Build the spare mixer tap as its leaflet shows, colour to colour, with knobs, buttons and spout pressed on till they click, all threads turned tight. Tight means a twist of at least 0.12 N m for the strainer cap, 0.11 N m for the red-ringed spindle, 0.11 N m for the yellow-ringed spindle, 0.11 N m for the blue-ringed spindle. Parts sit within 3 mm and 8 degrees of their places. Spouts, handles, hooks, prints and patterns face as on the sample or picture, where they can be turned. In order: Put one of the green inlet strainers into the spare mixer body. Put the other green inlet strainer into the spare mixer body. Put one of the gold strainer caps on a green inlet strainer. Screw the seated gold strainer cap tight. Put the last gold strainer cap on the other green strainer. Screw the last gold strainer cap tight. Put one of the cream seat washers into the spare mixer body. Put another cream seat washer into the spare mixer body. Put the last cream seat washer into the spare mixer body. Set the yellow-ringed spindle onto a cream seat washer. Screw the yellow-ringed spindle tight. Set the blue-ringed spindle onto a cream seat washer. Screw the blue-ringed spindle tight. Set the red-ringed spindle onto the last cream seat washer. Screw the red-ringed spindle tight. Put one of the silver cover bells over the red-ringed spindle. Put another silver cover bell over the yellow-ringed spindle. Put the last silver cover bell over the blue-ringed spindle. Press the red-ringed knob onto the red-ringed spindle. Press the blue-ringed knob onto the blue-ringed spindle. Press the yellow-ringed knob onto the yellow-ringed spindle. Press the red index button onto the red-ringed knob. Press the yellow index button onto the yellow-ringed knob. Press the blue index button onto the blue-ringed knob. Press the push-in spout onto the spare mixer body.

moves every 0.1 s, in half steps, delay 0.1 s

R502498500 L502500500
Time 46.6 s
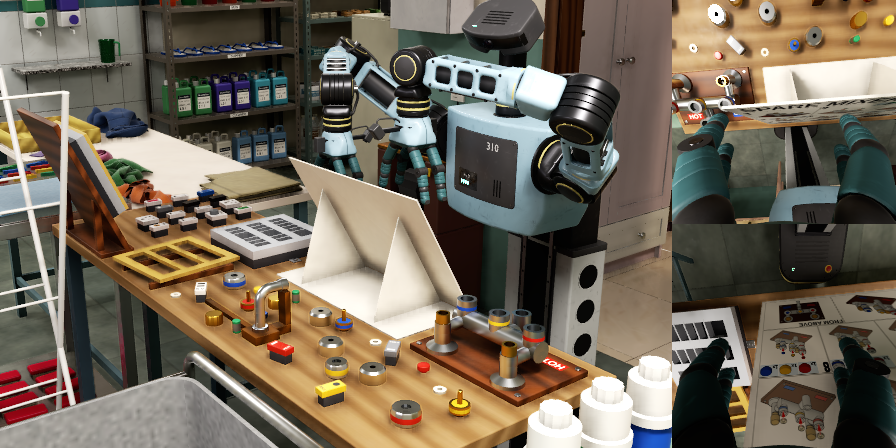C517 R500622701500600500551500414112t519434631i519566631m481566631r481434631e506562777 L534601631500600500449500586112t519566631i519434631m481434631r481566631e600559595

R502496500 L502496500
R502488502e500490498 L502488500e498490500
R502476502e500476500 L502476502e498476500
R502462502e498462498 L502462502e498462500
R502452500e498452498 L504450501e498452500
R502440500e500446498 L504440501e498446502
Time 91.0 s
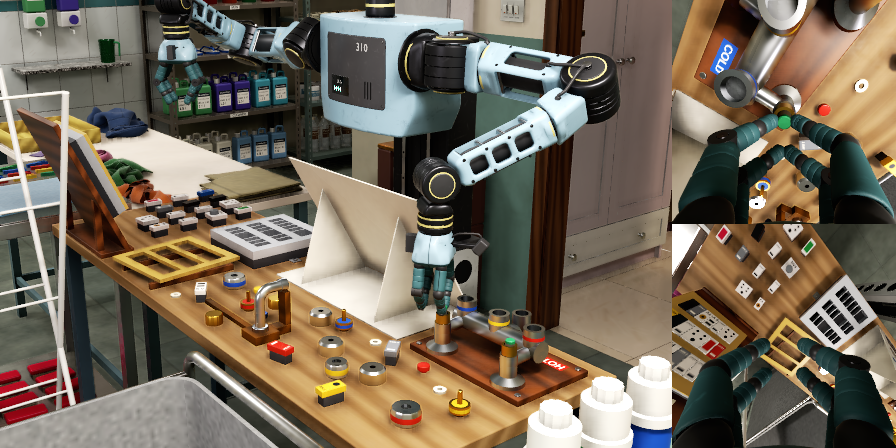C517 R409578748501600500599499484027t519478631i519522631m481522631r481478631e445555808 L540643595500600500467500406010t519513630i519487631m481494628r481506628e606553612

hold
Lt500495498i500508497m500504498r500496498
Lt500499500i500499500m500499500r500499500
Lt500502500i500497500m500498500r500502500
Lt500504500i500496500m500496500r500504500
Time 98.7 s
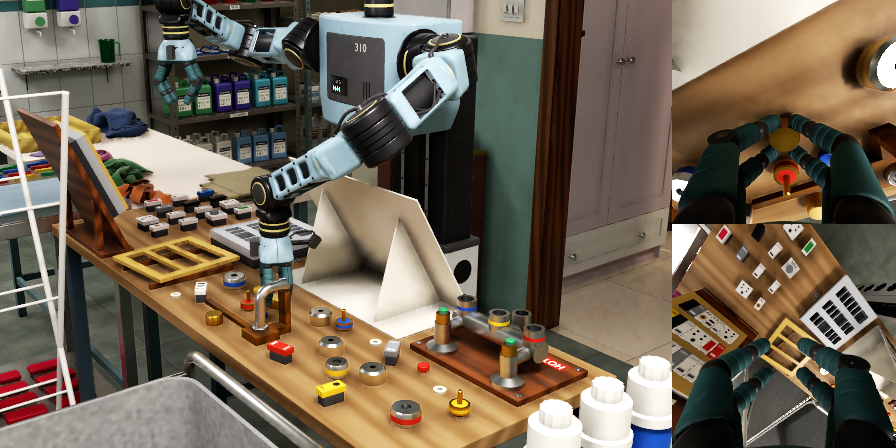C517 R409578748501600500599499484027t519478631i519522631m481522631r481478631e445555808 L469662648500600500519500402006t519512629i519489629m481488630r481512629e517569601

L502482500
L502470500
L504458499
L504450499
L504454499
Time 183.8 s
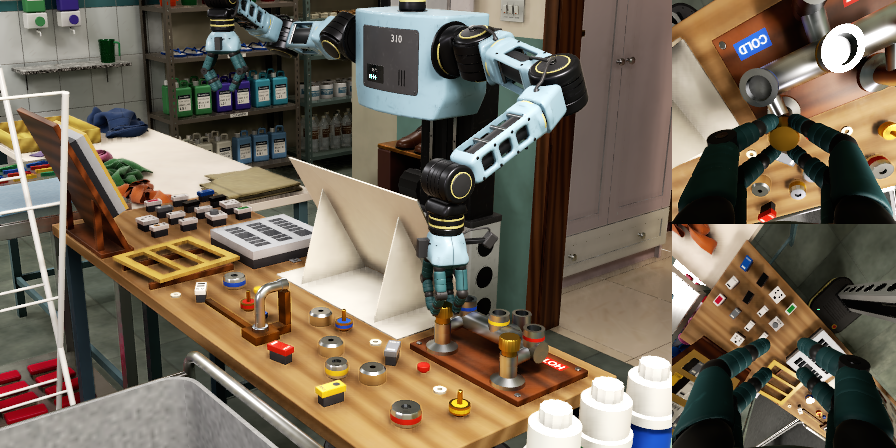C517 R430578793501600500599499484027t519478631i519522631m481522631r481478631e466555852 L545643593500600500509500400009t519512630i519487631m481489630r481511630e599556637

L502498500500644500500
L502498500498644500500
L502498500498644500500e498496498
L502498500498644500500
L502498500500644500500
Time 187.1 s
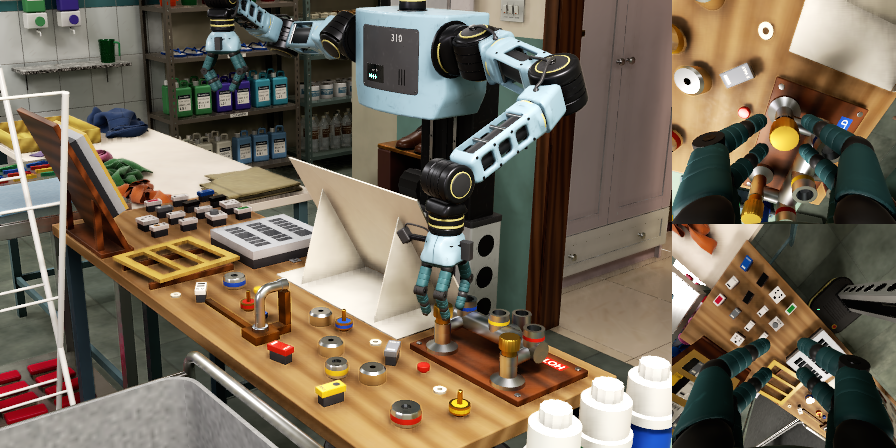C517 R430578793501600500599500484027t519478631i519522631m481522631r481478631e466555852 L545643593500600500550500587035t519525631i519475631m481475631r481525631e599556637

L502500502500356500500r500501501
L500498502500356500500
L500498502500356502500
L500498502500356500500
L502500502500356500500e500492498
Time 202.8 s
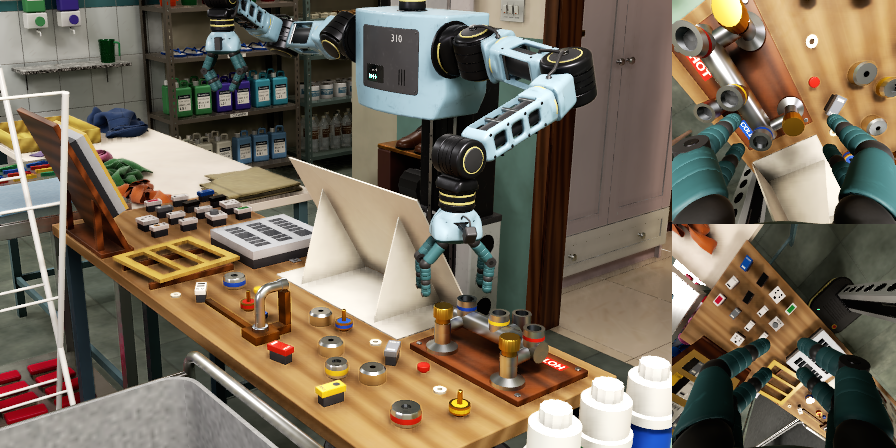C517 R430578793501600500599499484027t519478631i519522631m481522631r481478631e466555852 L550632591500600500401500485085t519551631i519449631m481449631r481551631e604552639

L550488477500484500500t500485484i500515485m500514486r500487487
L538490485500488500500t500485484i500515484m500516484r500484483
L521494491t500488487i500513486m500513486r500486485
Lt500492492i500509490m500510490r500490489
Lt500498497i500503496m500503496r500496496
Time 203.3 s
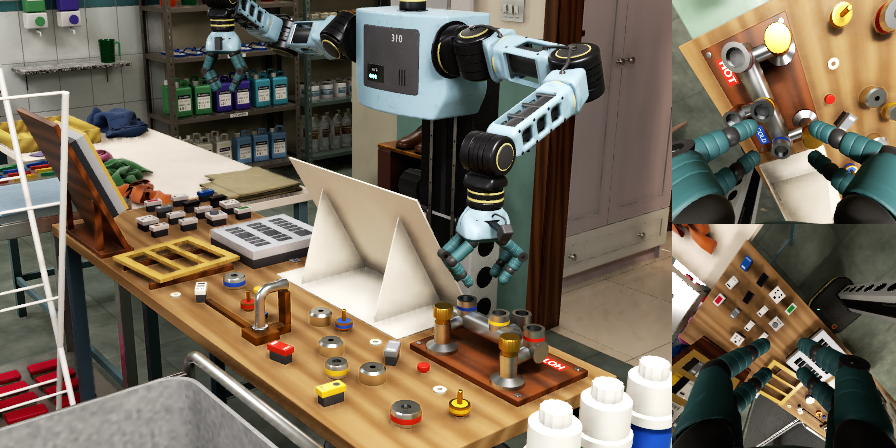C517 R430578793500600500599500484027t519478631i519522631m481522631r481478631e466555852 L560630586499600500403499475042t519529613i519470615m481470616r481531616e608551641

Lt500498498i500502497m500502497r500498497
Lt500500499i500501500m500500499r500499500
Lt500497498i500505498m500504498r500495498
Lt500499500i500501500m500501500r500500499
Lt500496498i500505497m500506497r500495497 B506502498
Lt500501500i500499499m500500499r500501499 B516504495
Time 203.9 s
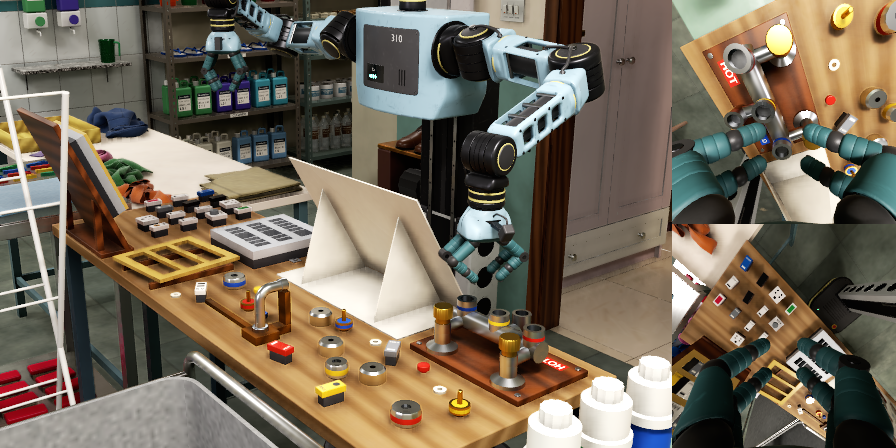C517 R430578793500600500599500484027t519478631i519522631m481522631r481478631e466555852 L560630586500600500403500475031t519524609i519477610m481476610r481524610e608551641

L500500500i500499500 B529507492
Lt500502501 B540510489
B548512486
Li500499500 B553513484
B555513484
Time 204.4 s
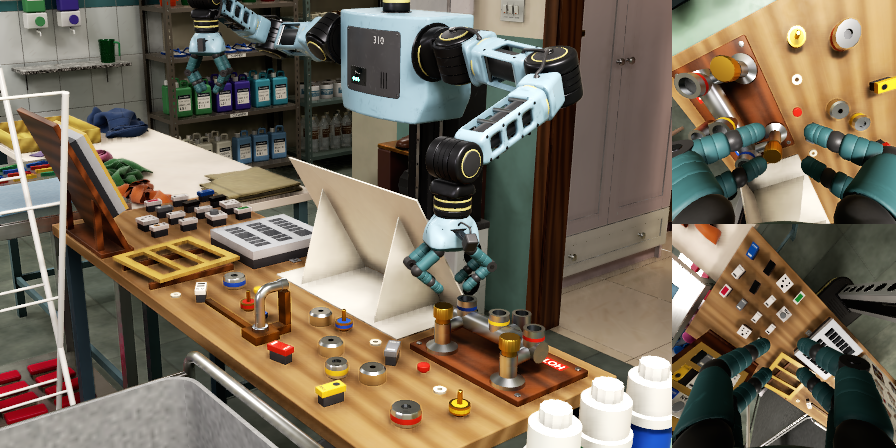C517 R419578783500600500598500481027t519478631i519522631m481522631r481478631e458555843 L541630572499600500402499479032t519525609i519476609m481476609r481525609e594551627

B555514484
B551513485
B544511486
B535508489
B525506493
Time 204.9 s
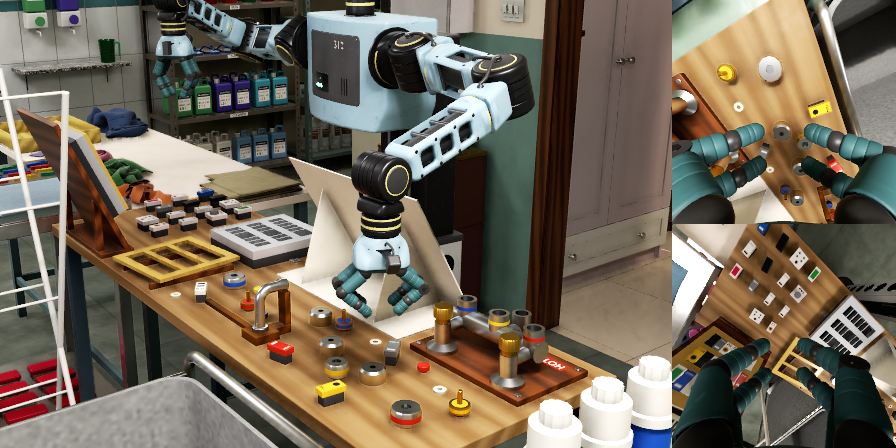C517 R403578769501600500597499475027t519478631i519522631m481522631r481478631e445555827 L513630552500600500401500484033t519525609i519475609m481476609r481525609e569551604

B513503497
hold
hold
hold
hold
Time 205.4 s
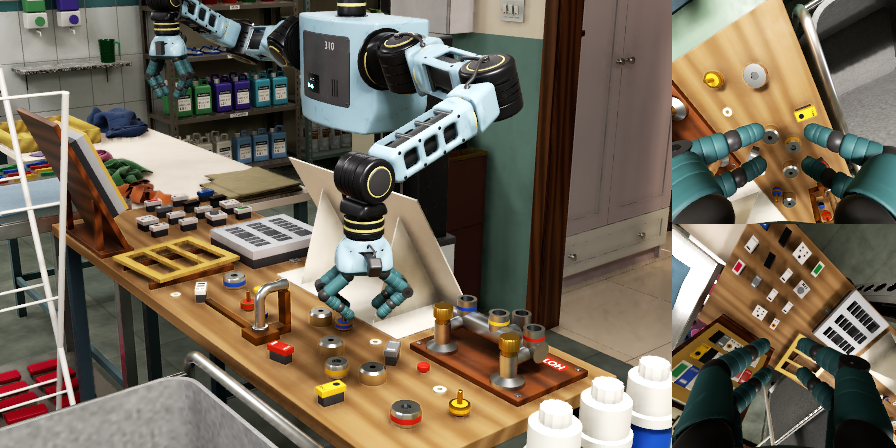C517 R401578768500600500597500475027t519478631i519522631m481522631r481478631e442556824 L509629550499600500401499485033t519525609i519475609m481476609r481525609e563551599

hold
hold
hold
hold
L511504509500496500500
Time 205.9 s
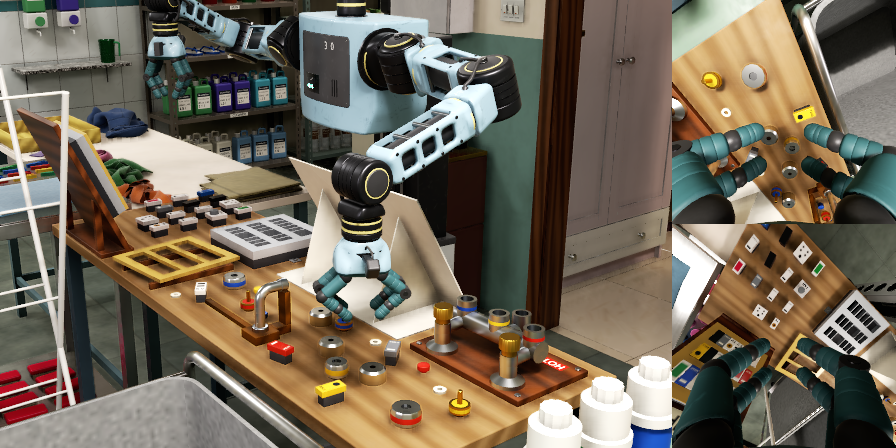C517 R400578768501600500597499475027t519478631i519522631m481522631r481478631e441555824 L508630549500600500401500485033t519525609i519475609m481476609r481525609e562551599

L520516512500492500500
L535534520500484500500
L550548526500478500500
L567564536500470500500
L580574542500464500500
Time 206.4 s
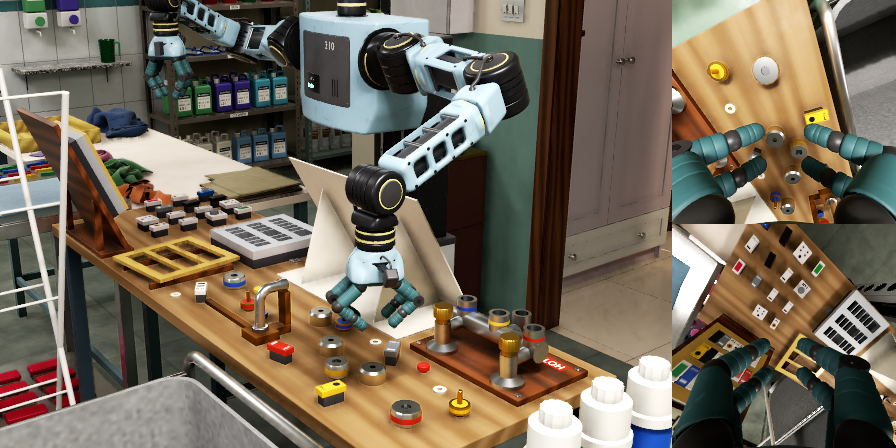C517 R400578768501600500597499475027t519478631i519522631m481522631r481478631e441555824 L515636552500600500403500475033t519525609i519475609m481476609r481525609e565550600

L587580547500460500500
L587580547500460500500
L578574542500464500500
L567564538500470500500
L552548528500478500500
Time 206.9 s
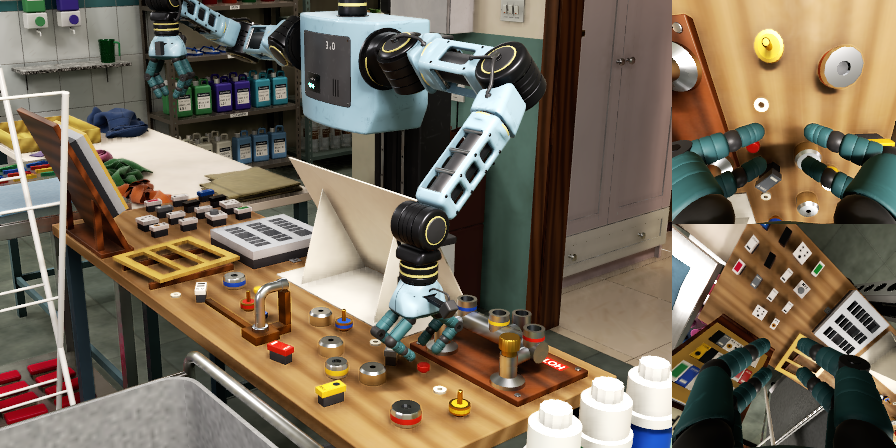C517 R400578768501600500597499475027t519478631i519522631m481522631r481478631e441555824 L532653562500600500414500449033t519525609i519475609m481476609r481525609e571548604

L537532521500484500500
L522516511
hold
hold
L500500502
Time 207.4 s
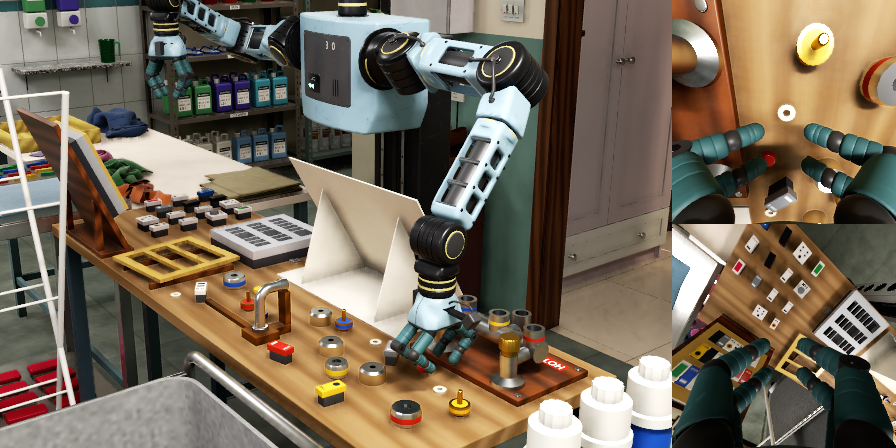C517 R400578768500600500597500475027t519478631i519522631m481522631r481478631e441555824 L538659565500600500419500441033t519525609i519475609m481476609r481525609e572547604

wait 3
L500510500
L498524498
L498540498
L498548498
L498542500
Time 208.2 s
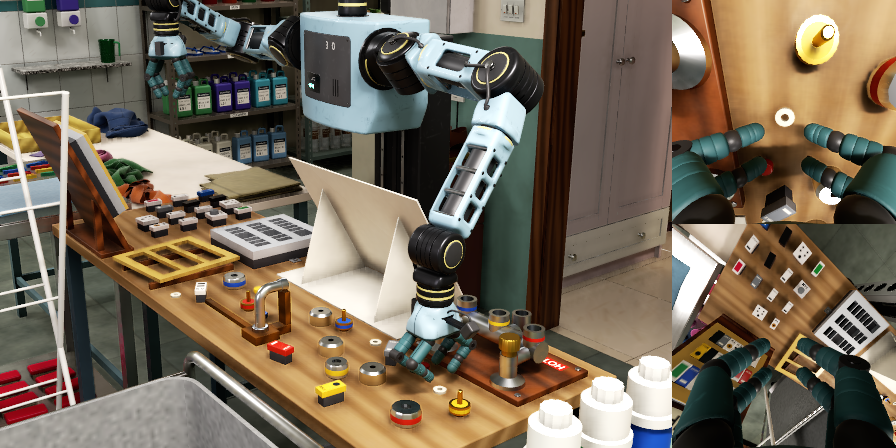C517 R400578768500600500597500475027t519478631i519522631m481522631r481478631e441555824 L538664565500600500419500441033t519525609i519475609m481476609r481525609e569549603

L498528500
L502514502
hold
hold
Lt500495500i500505500m500505500r500495500
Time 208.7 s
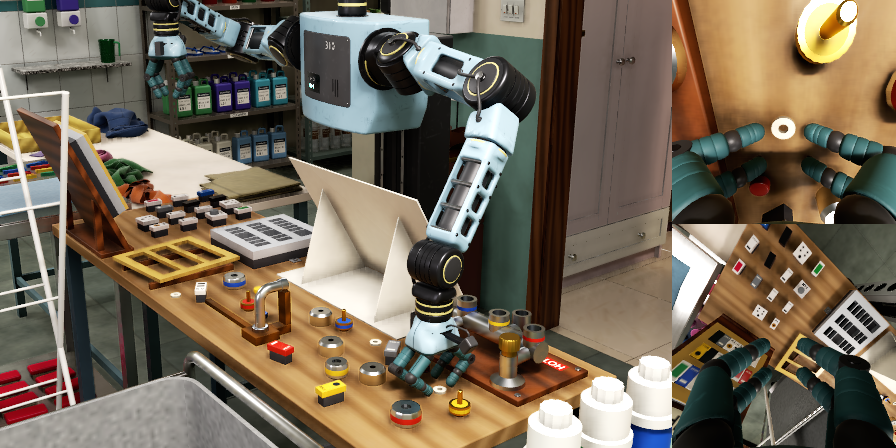C517 R400578768500600500597500475027t519478631i519522631m481522631r481478631e441555824 L537669564500600500419500441033t519525609i519476609m481476609r481525609e566553601

hold
Lt500495500i500505500m500505500
Lt500495500i500505500m500505500r500495500
Lt500495500i500505500m500505500r500495500
Lt500495500i500505500m500505500r500495500
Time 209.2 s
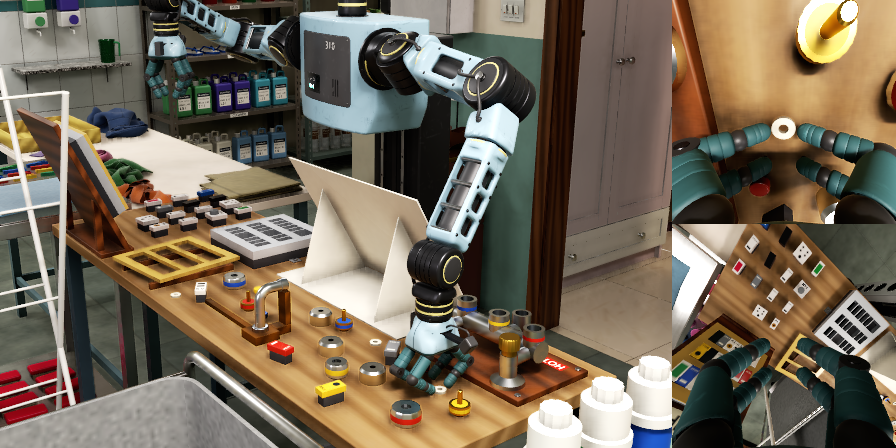C517 R400578768501600500597499475027t519478631i519522631m481522631r481478631e441555824 L537669564500600500419500441022t519519609i519481609m481481609r481520609e566553601

Lt500495500i500505500m500505500r500495500
Lt500497500i500503500m500505500r500495500
Lt500501500i500499500m500505500r500495500
Lt500499499i500502498m500501499r500499499
Lt500497498i500505497m500502498r500498498
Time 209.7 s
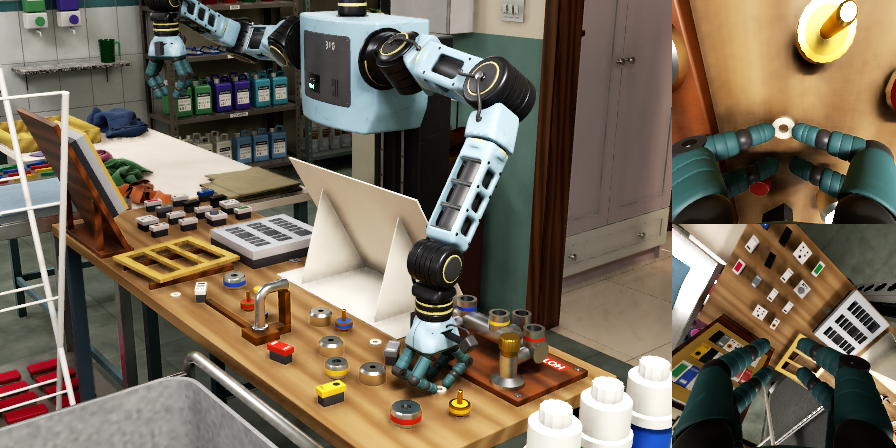C517 R400578768501600500597499475027t519478631i519522631m481522631r481478631e441555824 L537668564500600500419500441014t519515609i519484610m481489609r481512609e566553601

hold
Lr500498498
L500498502t500497499i500504498m500502499r500498499
L500494502i500505498m500502499r500498499
L500484502
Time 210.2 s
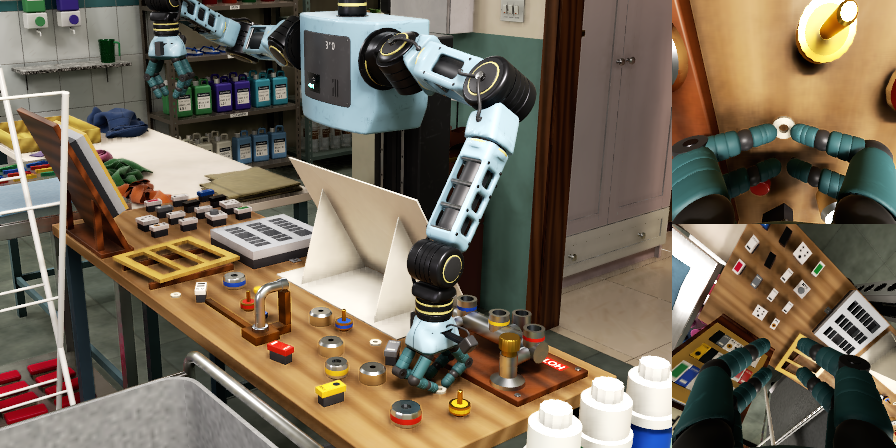C517 R400578768501600500597499475027t519478631i519522631m481522631r481478631e441555824 L537668564500600500419500441011t519513608i519486608m481490607r481510607e566553601

L502470500
L502456502
L502450502
L502454502
L500464502
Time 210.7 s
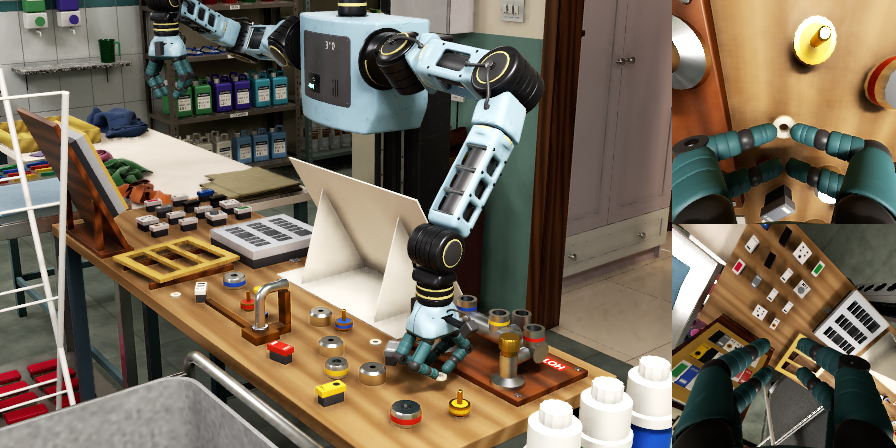C517 R400578768500600500597500475027t519478631i519522631m481522631r481478631e441555824 L537662564500600500419500441010t519513609i519486609m481491606r481509606e570549603

L500478500
hold
hold
hold
hold
L501488504
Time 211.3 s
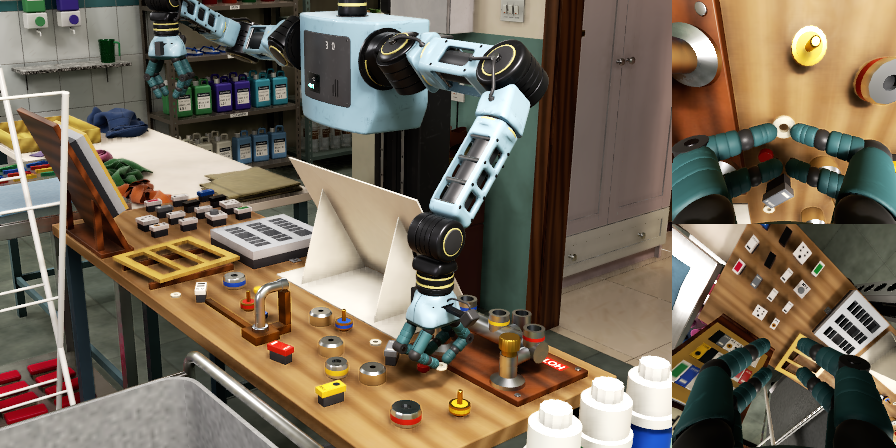C517 R400578768501600500597500475027t519478631i519522631m481522631r481478631e441555824 L537657564500600500419500441010t519513609i519486609m481491606r481509606e572547604

L499474506500504500500e518492512
L502452514500508500500
L512438527500512500500
L526426545500516500500
L540422559500520500500
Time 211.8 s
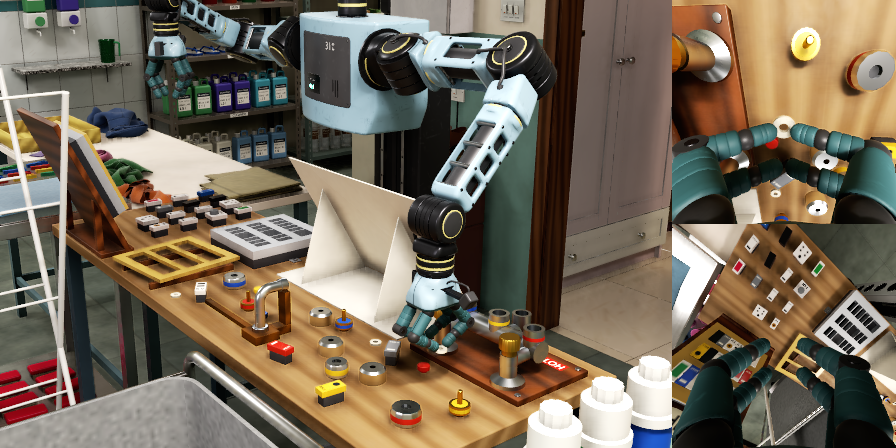C517 R400578768501600500597499475027t519478631i519522631m481522631r481478631e441555824 L537651566500600500417500444010t519513609i519486609m481491606r481509606e576544608

L556430577500522500500e562440577
L566444590502522500500e559440585
L572464604502520500500e550442588
L569478608502520500500e537444584
L555494610502520500500e526450573
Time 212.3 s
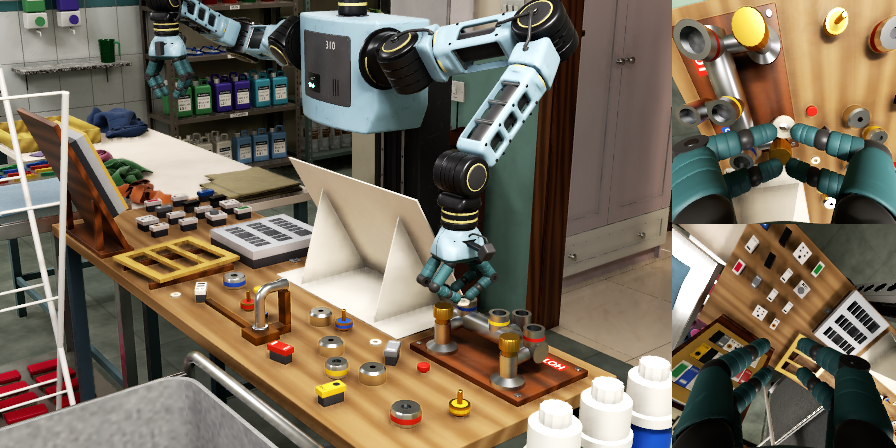C517 R400578768501600500597500475027t519478631i519522631m481522631r481478631e441555824 L550637584500600499409500459010t519513609i519486609m481491606r481509606e588531624

L536506606502520502500
L516516591502516502500
L501522572502512500500
L494522545502508500500
L493520525
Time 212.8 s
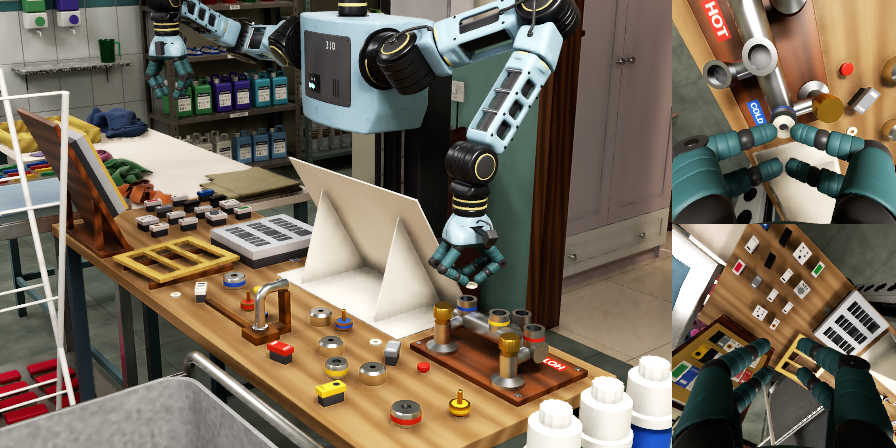C517 R400578768500600500597500475027t519478631i519522631m481522631r481478631e441555824 L556638603499600499405499470010t519513609i519486609m481491606r481509606e592523635

L495514511502502500500
hold
L500502502
hold
hold
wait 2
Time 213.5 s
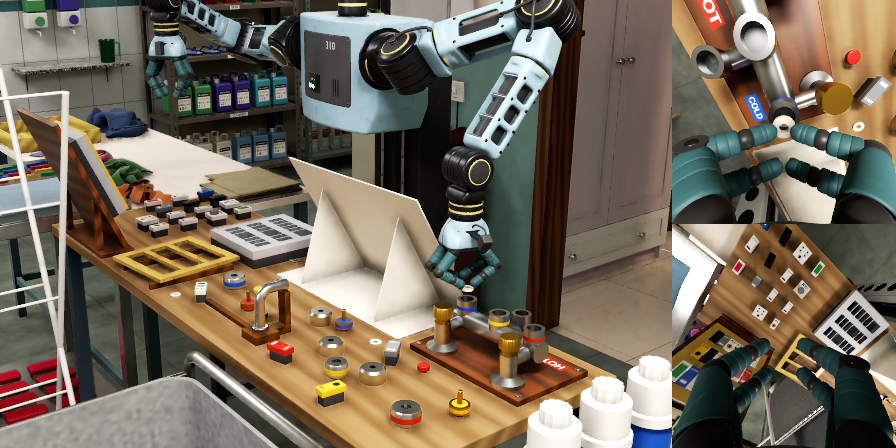C517 R400578768500600500597500475027t519478631i519522631m481522631r481478631e441555824 L555641606500600500404500472010t519513609i519486609m481491606r481509606e591524633

L502502498
L502506498
L502512498
L500516498
L500518498
L500516500
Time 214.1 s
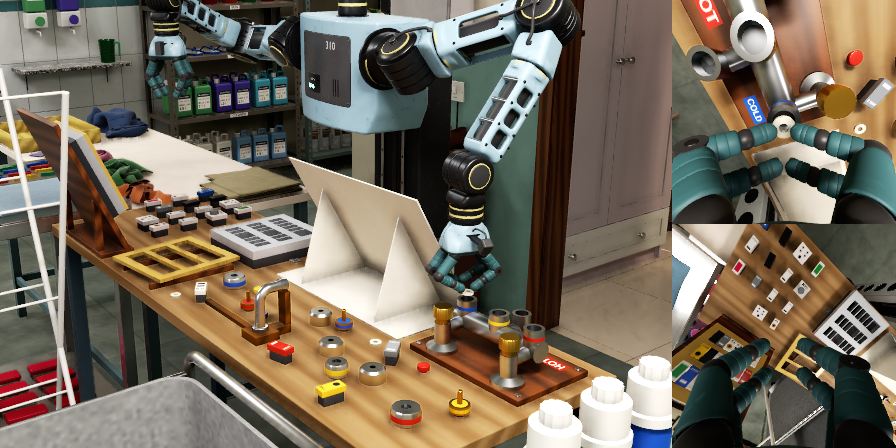C517 R400578768500600500597500475027t519478631i519522631m481522631r481478631e441555824 L555643606500600500404500472010t519513609i519486609m481491606r481509606e591525632

L502512500
L500508502
hold
hold
L502500500
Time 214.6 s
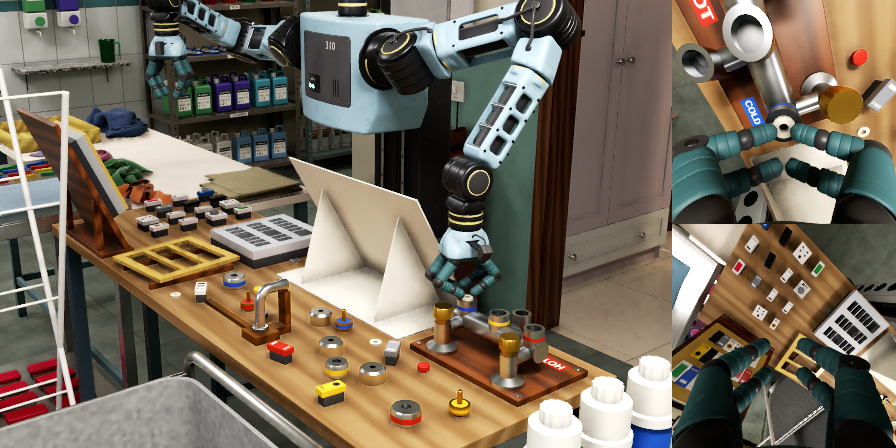C517 R400578768500600500597500475027t519478631i519522631m481522631r481478631e441555824 L555645606500600500404500472010t519513609i519486609m481491606r481509606e590527630

Li500506497m500501500r500499500
hold
Li500504498
Lt500499499i500501499m500499500
Lt500501500i500499500m500498500r500502500
Lt500503500i500496500m500496500r500504500
Lt500506500i500494500m500494500r500506500
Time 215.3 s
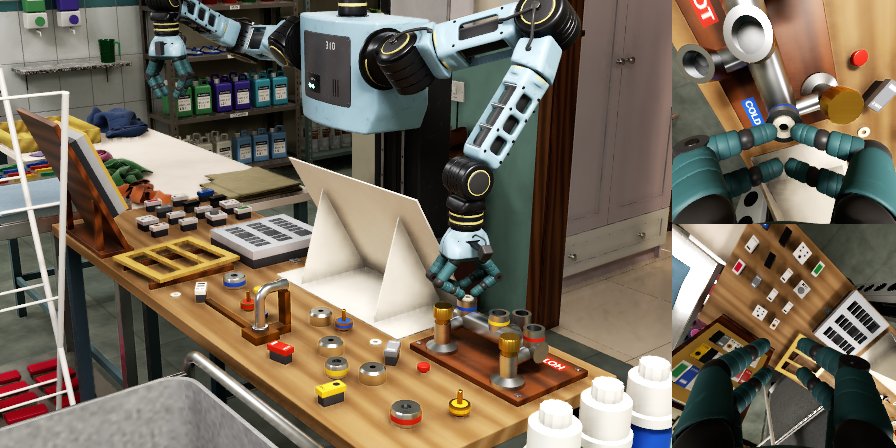C517 R400578768500600500597500475027t519478631i519522631m481522631r481478631e441555824 L555645606500600500404500472010t519513609i519486609m481492606r481508606e590527630

Lt500509500i500491500m500488501r500512501
Lm500489502r500511502
Lm500491502
hold
Lr500502501
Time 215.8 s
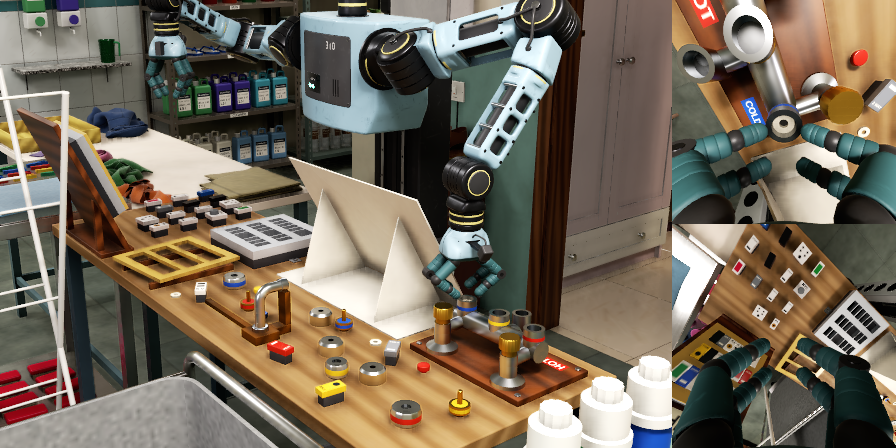C517 R400578768500600500597500475027t519478631i519522631m481522631r481478631e441555824 L555645606500600500404500472028t519522609i519478609m481481608r481520608e590527630

L500498500
L500488500r500501501
L500474502e507486521
L500456502e509474535
L500442502
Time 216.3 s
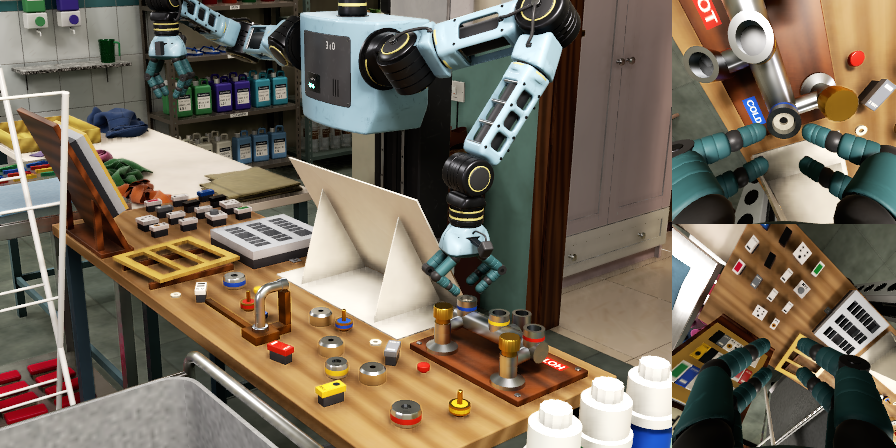C517 R400578768500600500597500475027t519478631i519522631m481522631r481478631e441555824 L555643606500600500404500472030t519523609i519477609m481477609r481523609e591526631

L502444502
L502454500
L500474500
hold
L500498500
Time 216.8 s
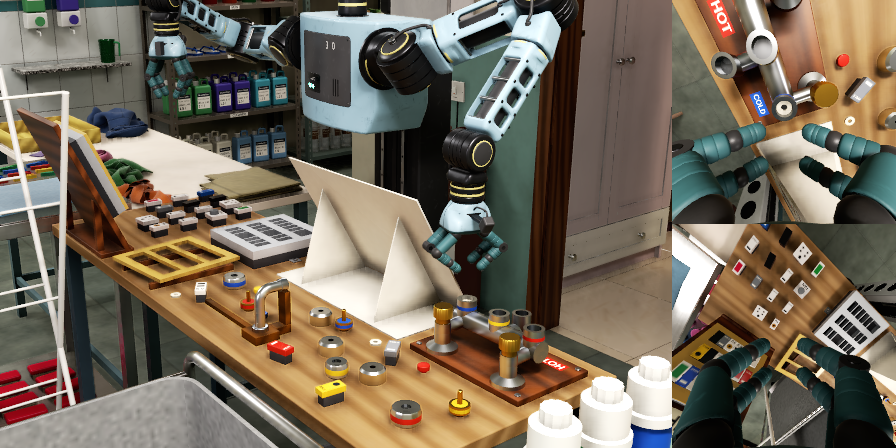C517 R400578768500600500597500475027t519478631i519522631m481522631r481478631e441555824 L555633606500600500404500472030t519523609i519477609m481477609r481523609e591520639

hold
hold
hold
L505500489500496500500t500502500i500498500m500498501r500502500
L509500477500492500500
L507500459500482500500i500499500
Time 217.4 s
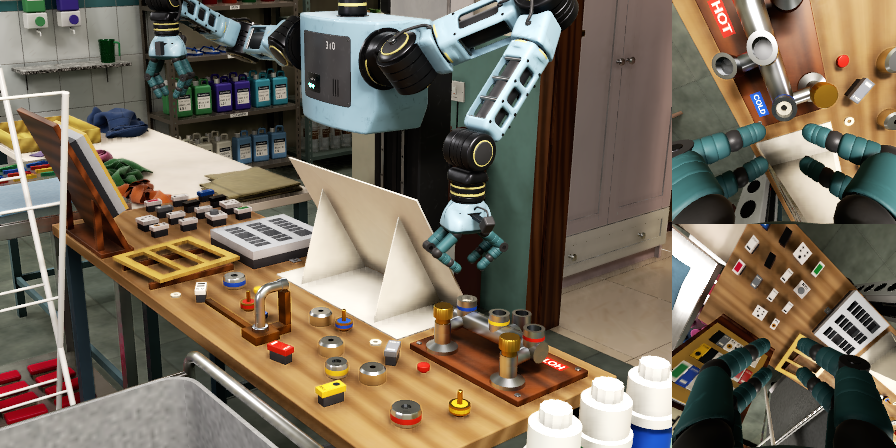C517 R400578768500600500597500475027t519478631i519522631m481522631r481478631e441555824 L555633606500600500404500471030t519523609i519477609m481477609r481523609e591519639

L501500445500474500500
L483502430500464500500
L462504422500458500500e491540447
L434508426500454500500e483548434
L411510439498452500500e475548429
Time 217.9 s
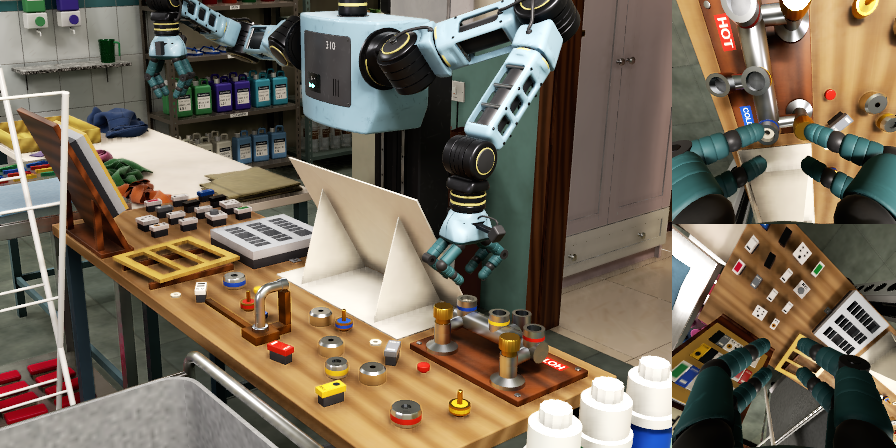C517 R400578768500600500597500475027t519478631i519522631m481522631r481478631e441555824 L552633592500600501414500450033t519525609i519475609m481476609r481525609e591524632

L394516457498452500500e464550422
L388522474498452500500
L387532497500454500500
L389540514498452500500
L397550534498452500500
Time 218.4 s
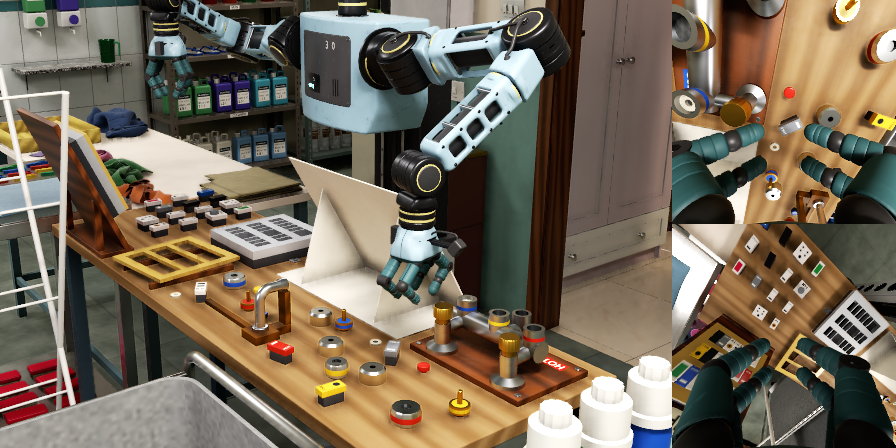C517 R400578768500600500597500475027t519478631i519522631m481522631r481478631e441555824 L529638585500600501437501423033t519525609i519475609m481476609r481525609e583535616

L407556548498452500500
L428562564500452502500
L449566573500454502500
L471562574500458502500
L487554568500464500500
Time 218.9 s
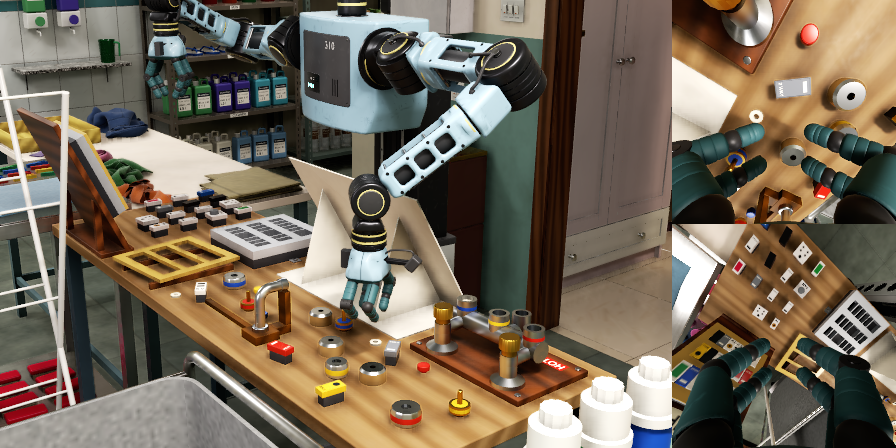C517 R400578768501600500597499475027t519478631i519522631m481522631r481478631e441555824 L512651596500600500467500405033t519525609i519475609m481476609r481525609e571546604

L499538553500472500500
L505526538500480500500
L507514521
hold
hold
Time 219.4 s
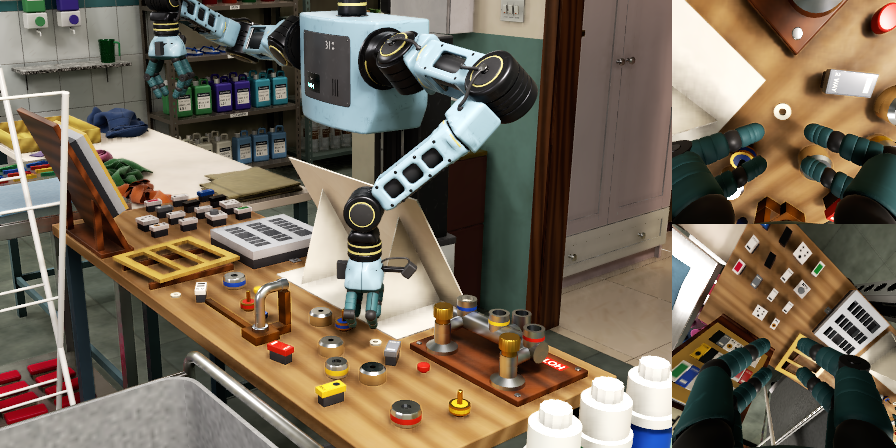C517 R400578768501600500597499475027t519478631i519522631m481522631r481478631e441555824 L511659605500600500484500401033t519525609i519475609m481476609r481525609e567551602

hold
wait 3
L502512502
L504526501
L504542501
L504548501500498500500
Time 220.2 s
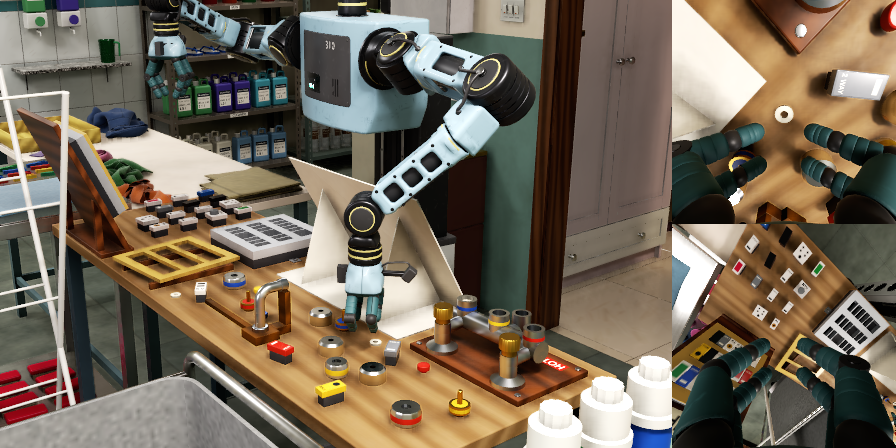C517 R400578768501600500597499475027t519478631i519522631m481522631r481478631e441555824 L512660606500600500484500401033t519525609i519475609m481476609r481525609e566552601

L502542502
L500530502
L502516500
hold
hold
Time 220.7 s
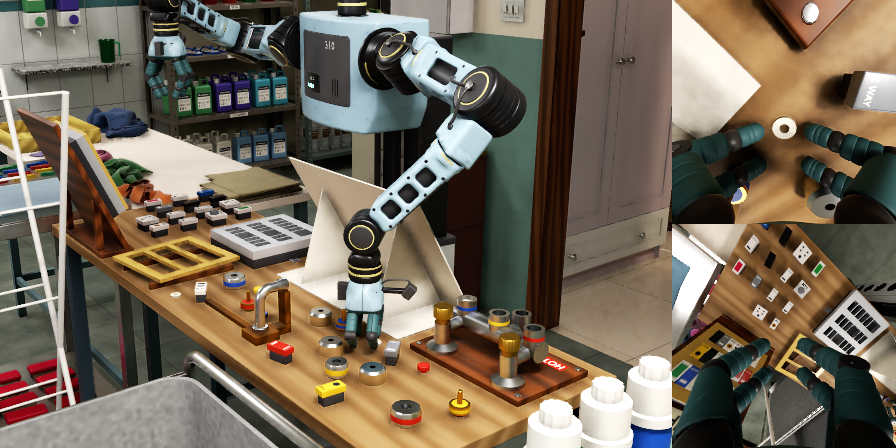C517 R400578768501600500597499475027t519478631i519522631m481522631r481478631e441555824 L512669606500600501485501401033t519525609i519475609m481476609r481524609e562556600

Lt500495500i500505500m500505500r500495500
hold
Lt500495500i500505500m500505500r500495500
Lt500495500i500505500m500505500r500495500
Lt500495500i500505500m500505500r500495500
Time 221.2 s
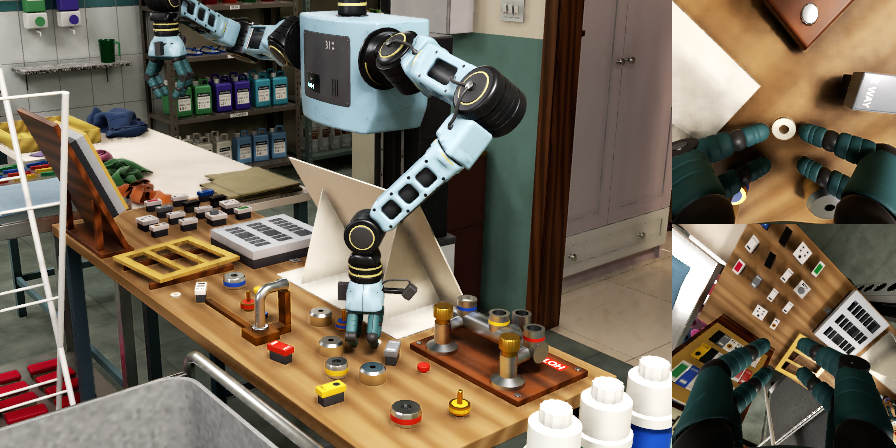C517 R400578768501600500597499475027t519478631i519522631m481522631r481478631e441555824 L512669605500600500485500401023t519520609i519480609m481480609r481520609e562556600

Lt500495500i500505500m500505500r500495500
Lt500495500i500505500m500505500r500495500
Lt500499500i500501500m500505500r500495500
Lt500501500i500499500m500505500r500495500
Lt500499499i500502498m500501499r500499499
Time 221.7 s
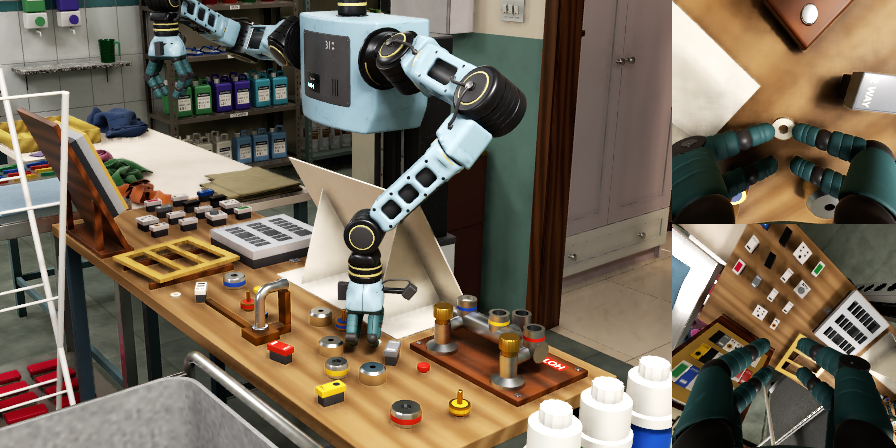C517 R400578768501600500597499475027t519478631i519522631m481522631r481478631e441555824 L512669605500600500485500401014t519515609i519484609m481487609r481513609e562556600

Lt500497498i500505497m500502498r500498498
L502500502
hold
L502498502t500497499i500504499m500501499r500499499
L502494502m500502499r500498499
L502484500
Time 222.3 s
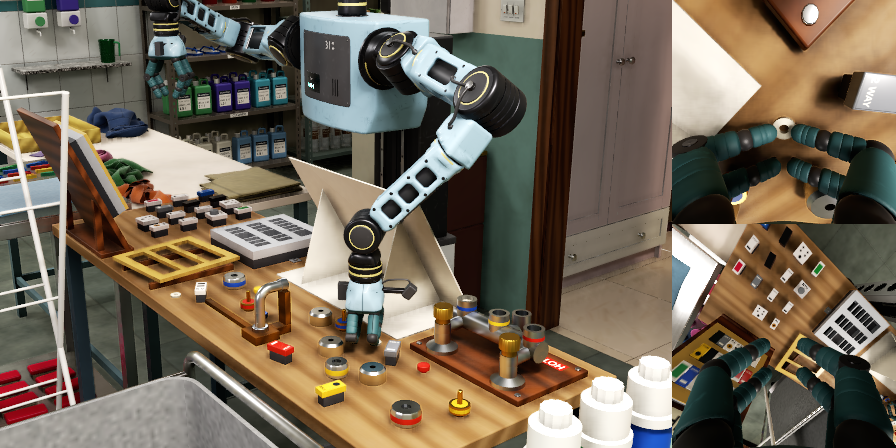C517 R400578768501600500597499475027t519478631i519522631m481522631r481478631e441555824 L512669606500600500485500401011t519513608i519486608m481490607r481510607e562556600

L502472500t500497499i500505497
L502458502
L502450502
L500454502
L500464500
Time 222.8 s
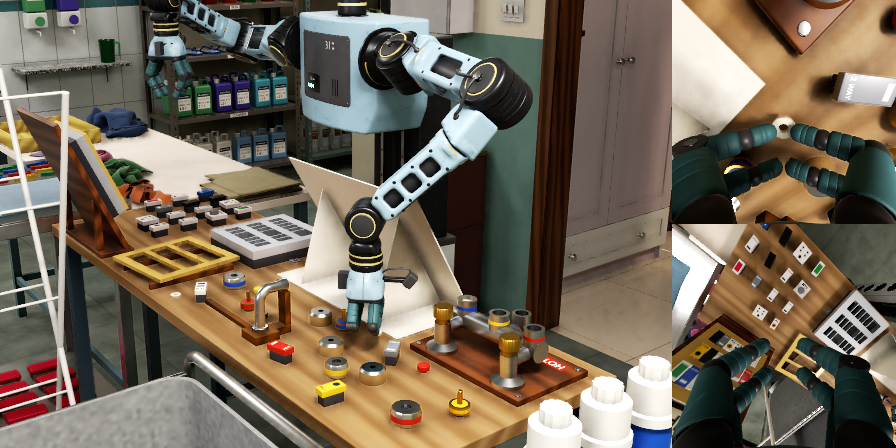C517 R400578768501600500597499475027t519478631i519522631m481522631r481478631e441555824 L512663606500600500485500401011t519513609i519486609m481491607r481509606e565553601

L500478500
hold
hold
hold
L499494492500502500500
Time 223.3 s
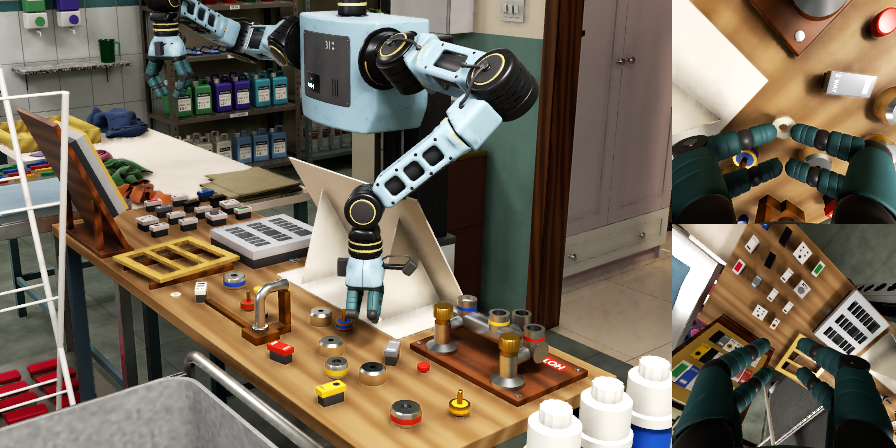C517 R400578768501600500597499475027t519478631i519522631m481522631r481478631e441555824 L512657605500600500485500401011t519513609i519486609m481491606r481509606e567550602

L497488478498504500500
L501474460498508500500
L509462442498512500500
L525448430500514500500e537470521
L545440424500518500500
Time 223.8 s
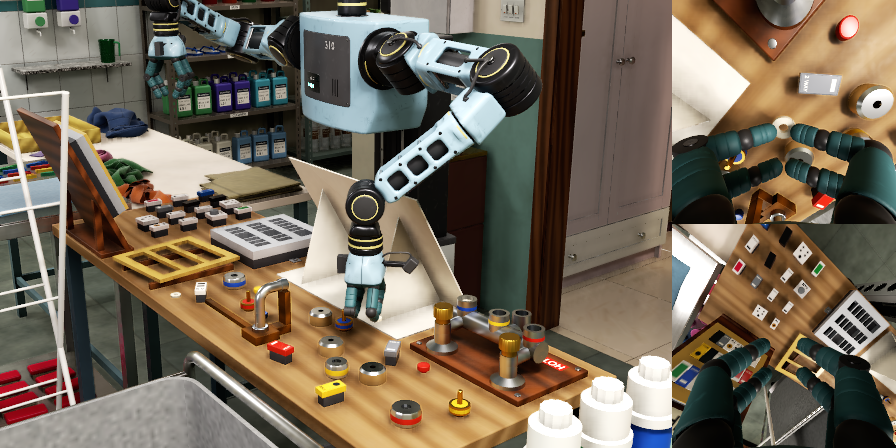C517 R400578768501600500597499475027t519478631i519522631m481522631r481478631e441555824 L512653598500600500479500402011t519513609i519486609m481491606r481509606e569548603

L569438426500518502500
L588440436500520500500
L606446446500520500500
L615452455500520500500
L622462462500520500500
